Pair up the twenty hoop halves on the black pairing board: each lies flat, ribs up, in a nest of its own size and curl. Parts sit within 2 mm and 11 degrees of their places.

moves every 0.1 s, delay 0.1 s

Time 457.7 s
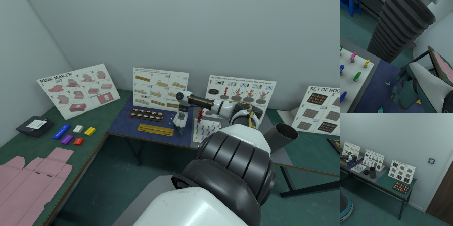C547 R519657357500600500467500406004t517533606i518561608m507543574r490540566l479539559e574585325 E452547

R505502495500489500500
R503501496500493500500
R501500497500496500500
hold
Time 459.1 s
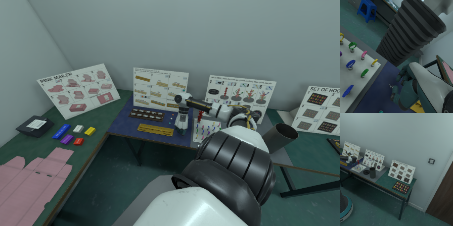C547 R521658355500600500482500402004t517533606i518561608m507543574r490540566l479539559e573590323 E452547

R499514498
R499512499500500500500
R499510499
R499508499
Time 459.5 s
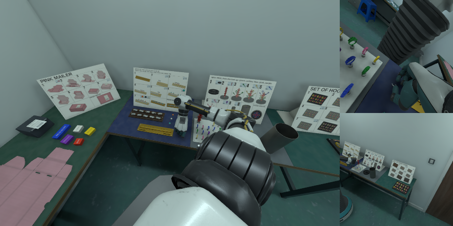C547 R521663355500600500482500402004t517533606i518561608m507543574r490540566l479539559e570596321 E452547

R500505498
R500502499
R500500499
hold
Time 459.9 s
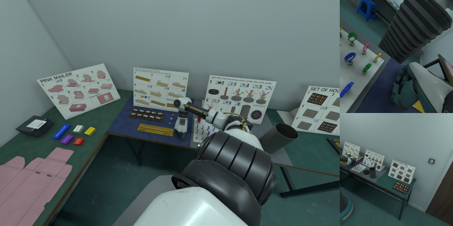C547 R521666355500600500482500402004t517533606i518561608m507543574r490540566l479539559e569598320 E452547

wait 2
Rt500505500i501495500
hold
Rt500504500
Ri500495500
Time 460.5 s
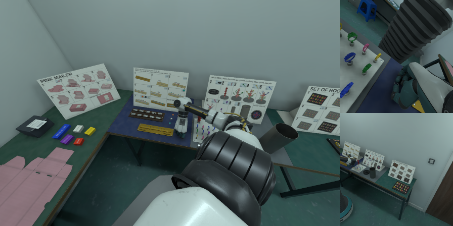C547 R521666355500600500482500402000t517537606i519557608m507543574r490540566l479539559e569598320 E452547

Ri500495500
Rt500501500
Rt500502500i500496500
Rt500501500
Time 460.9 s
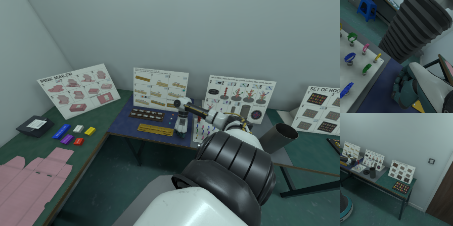C547 R521666355500600500482500402000t517538607i519554608m507543574r490540566l479539559e569598320 E452547

Rt500501499i500498499r500500499
Rt501503497i501497497m500500497r500500497l500500498
hold
Rt501504498i501496498m500500497r500500497l501500497
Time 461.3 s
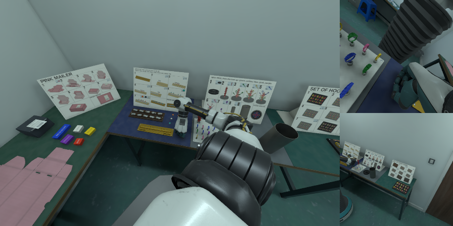C547 R521666355500600500482500402000t517538606i519553608m507544572r490540564l479539558e569598320 E452547

Rm500500497r500500497
Rm500500497l501501498
Rm500500497r500500497l500500498
Rt500503499i500497499m500500497r499501498l500501498
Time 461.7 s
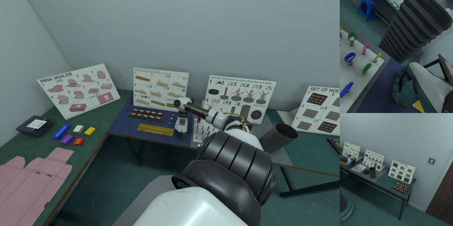C547 R521666355500600500482500402000t518538606i519553608m507544569r491540561l479539556e569598320 E452547

Rm500500499
R499497500r499502500l500501500
R499495500
R499492500
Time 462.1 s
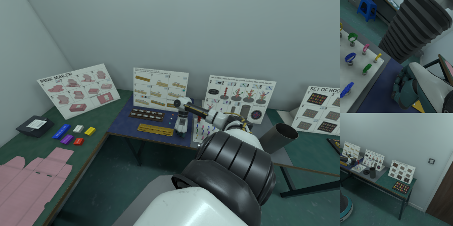C547 R521666355500600500482500402000t517538607i519553608m507544567r490541560l479541554e569598320 E452547

R499490499
R499489498
R499491498
hold
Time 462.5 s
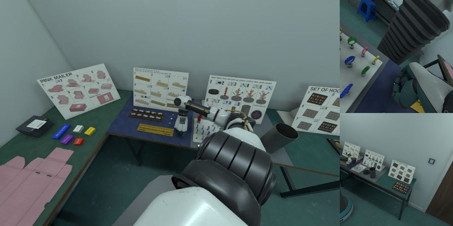C547 R521663355500600500482500402000t517538607i519553608m507544567r490542560l479541554e571595321 E452547

R499497500
hold
hold
R501494501500503500500
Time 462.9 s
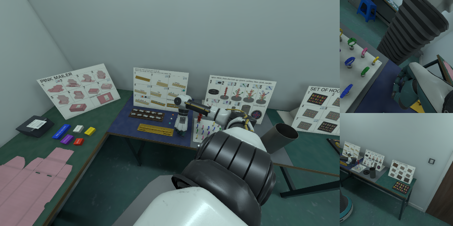C547 R521662355500600500482500402000t517538607i519553608m507544567r490542560l479541554e571594321 E452547

R502488504500506500500
R505483511500509500500
R508481517500512500500
R511479524500516500500
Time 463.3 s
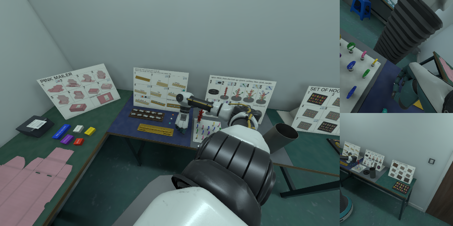C547 R523658358500600500473500404000t517538607i519553608m507544567r490542560l479541554e573588324 E452547

R514478528500518500500
R515479530500519500500
R515479531500520500500
R514480531500519500500
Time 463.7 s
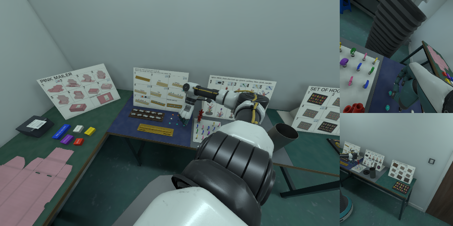C547 R528650369500600500449500414000t517538607i519553608m507544567r490542560l479541554e575575329 E452547

R515479532500519500500
R515480531500519500500
R515480531500519500500
R515480530500519500500
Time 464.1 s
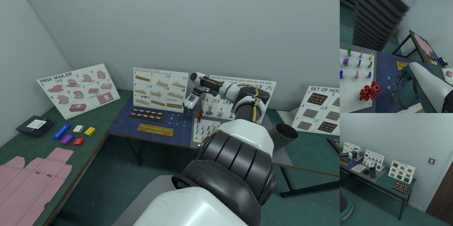C547 R534642383500600499428499431000t517538607i519553608m507544567r490542560l479541554e574570331 E452547

R515480529500519500500
R514482527501517499500
R511484522501515499500
R508487516501511500500
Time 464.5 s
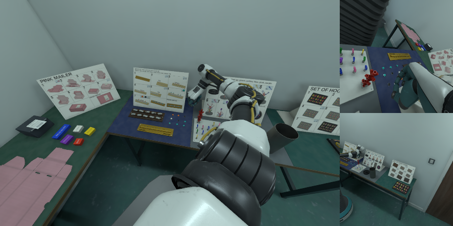C547 R540635395500600500413499451000t517538607i519553608m507544567r490542560l479541554e571572333 E452547

R505490511500508500500
R502495505
R500497500
hold
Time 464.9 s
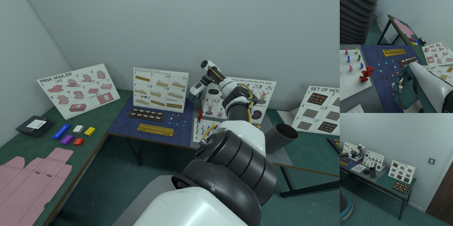C547 R542632400499600499409499460000t517538607i519553608m507544567r490542560l479541554e567574335 E452547

hold
hold
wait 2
R499498496
R500497495
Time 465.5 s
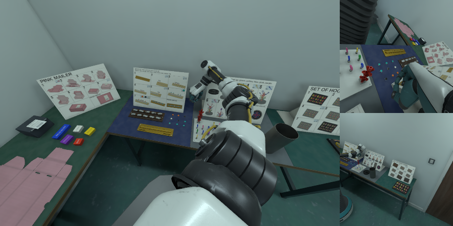C547 R543632400499600499409499459000t517538607i519553608m507544567r490542560l479541554e567574335 E452547

hold
hold
hold
B500500499
B499497495
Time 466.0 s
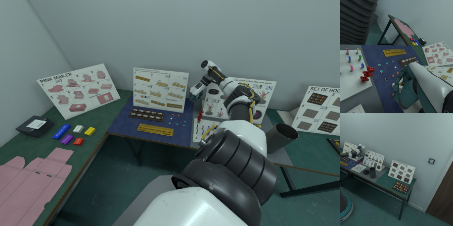C547 R543632399500600499409499459000t517538607i519553608m507544567r490542560l479541554e568572334 E452547

B497493487
B495488478
B494483471
B492479463
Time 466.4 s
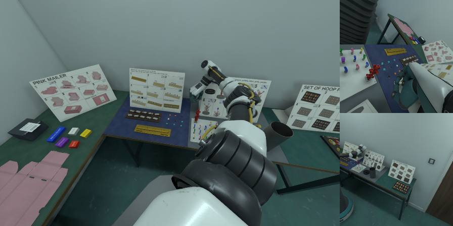C547 R543632400500600499409500459000t517538607i519553608m507544567r490542560l479541554e569573335 E452547

R500499498 B490476456
B489473449
B488469444
B486467440
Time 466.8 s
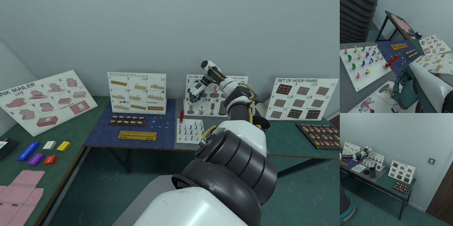C547 R543632399500600499409499459000t517538607i519553608m507544567r490542560l479541554e569573334 E452547

B485466436
B485465434
B485463433
B484463432
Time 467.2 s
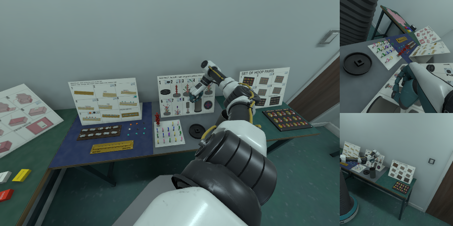C547 R543632399500600499409499459000t517538607i519553608m507544567r490542560l479541554e568573334 E452547

B484463432
B485465435
B486466437
B487468442
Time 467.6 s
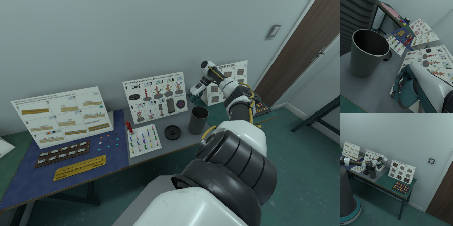C547 R543632399499600499409499459000t517538607i519553608m507544567r490542560l479541554e568572334 E452547

B488470446
B489474451
B490477457
B492481465
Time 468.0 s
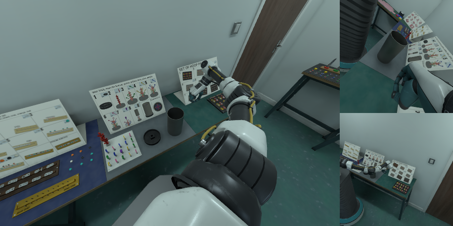C547 R542632399499600499409499459000t517538607i519553608m507544567r490542560l479541554e568572334 E452547

B494485473
B496489481
B498494488
hold
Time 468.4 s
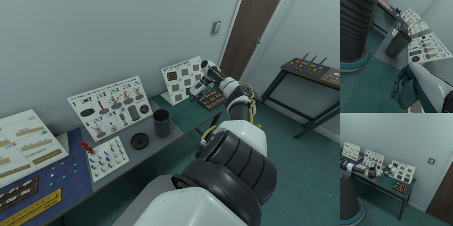C547 R542632399499600499409499459000t517538607i519553608m507544567r490542560l479541554e568572334 E452547

hold
hold
hold
hold
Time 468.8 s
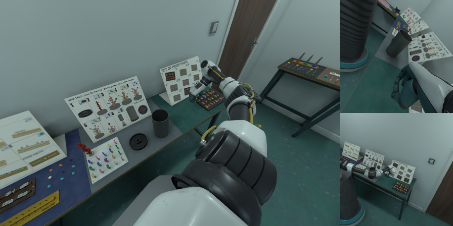C547 R543632399500600499409499459000t517538607i519553608m507544567r490542560l479541554e569572334 E452547

R500499499500503500500
R499498501500506500500
R498498504500510500500
R497498506501513500500
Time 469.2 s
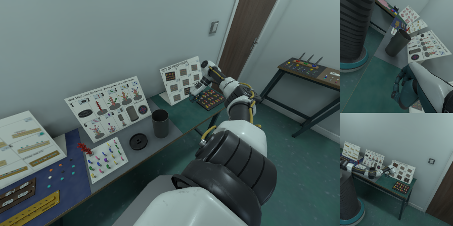C547 R542632400499600499408499462000t517538607i519553608m507544567r490542560l479541554e568572334 E452547

R498498509501516499500
R498498511501519499500
R497498511500520499500
R497498511500520499500
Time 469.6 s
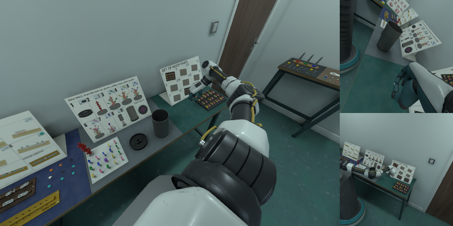C547 R542632404500600500401500484000t517538607i519553608m507544567r490542560l479541554e570570334 E452547

R497498512501520499500
R497499512501520498500
R497498512500520498500
R497498512500520499500
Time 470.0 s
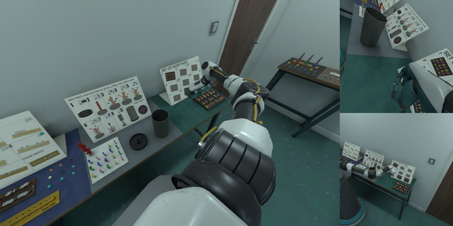C547 R541632410502600499401502512000t517538607i519553608m507544567r490542560l479541554e573567333 E452547

R497498513500520498500
R497499513500520498500
R496498514500520498500
R497498514500520498500
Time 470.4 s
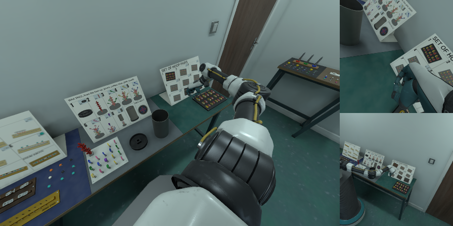C547 R540633416504600497408505539000t517538607i519553608m507544567r490542560l479541554e573567333 E452547

R496499514500520498500
R497499514500520498500
R498500514500520498500
R499500515499521499500
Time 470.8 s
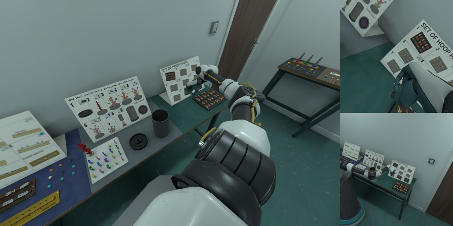C547 R539633422505600496420507560000t517538607i519553608m507544567r490542560l479541554e570573333 E452547

R500500515499521499500t502503498m500500501
R500501515499520499500t502504498
R503502514500520498500
R505503512500519499500i501496498m500501499r500500499l500500499
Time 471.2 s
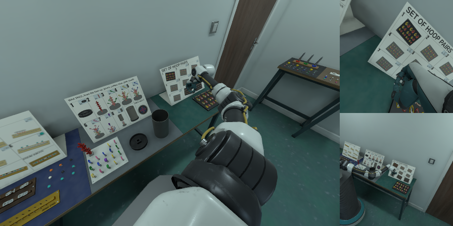C547 R539633430505600492444509582000t518538607i519553608m507544568r490542560l479541554e563581334 E452547

R504502507500512499500
Rm500501498r500500498
Rr500501499
hold
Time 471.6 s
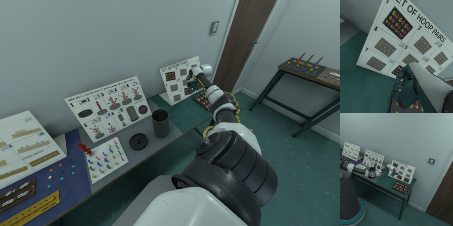C547 R541635433504599490460510591000t519539606i519552608m507544567r490541559l478541554e557584336 E452547

hold
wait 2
R501497498
hold
hold
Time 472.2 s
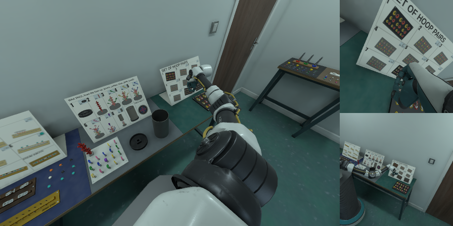C547 R541635433504599491459510591000t519539606i519552608m507545566r490542559l478541553e557584336 E452547

hold
R505501501500508500500
R511505504500516500500
R515507502500520500500
